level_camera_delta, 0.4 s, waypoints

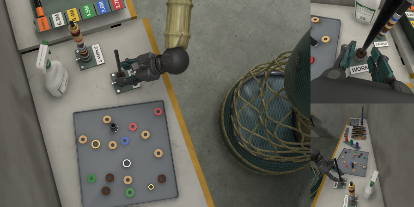R -75 1269 420, -71 70 5, 7 1 100, 44. Camera 1371, 2 97 24, 100 -2 0

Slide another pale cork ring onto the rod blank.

R552499462500500500500
